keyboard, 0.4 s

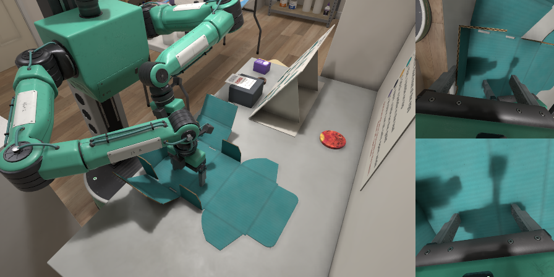R -67 674 506, 0 100 0, 81 0 -59, 99. L -103 600 621, 26 95 -18, 78 -32 -54, 100. Base. Camera 689, -1 71 70, 100 1 0

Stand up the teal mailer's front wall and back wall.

L> a3 f3 s1 k1 j2 x1
